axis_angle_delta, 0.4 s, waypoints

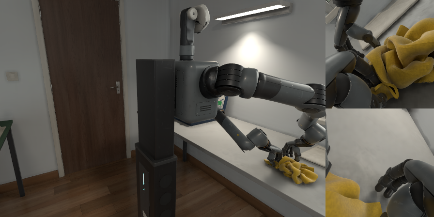R 623 -219 21, -1 0 -100, 43 90 0, 54, tips 17 11 124, 27 82 125, 6 82 124, -16 82 121. L 488 -207 18, 16 0 -99, -98 12 -16, 0, tips 19 -45 120, 25 -60 124, 6 -61 124, -13 -57 121. Base. Camera -462 -700 561, 47 84 -26, 87 -49 0

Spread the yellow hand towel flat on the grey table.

right position: 0.1 0.0 -0.5; rotation: -0.86 0.39 -0.34 2.6; gripper: 5.4; thumb: 0.0 0.0 0.0; index: 0.0 0.0 0.0; middle: 0.0 0.0 0.0; ring: 0.0 0.0 0.0
left position: 0.1 0.1 -0.5; rotation: 0.01 0.99 0.16 0.5; thumb: 0.2 -1.9 -0.9; index: -0.1 1.7 -0.7; middle: 0.0 0.8 -0.3; ring: 0.0 0.0 0.0
base: 0.0 0.0 0.0
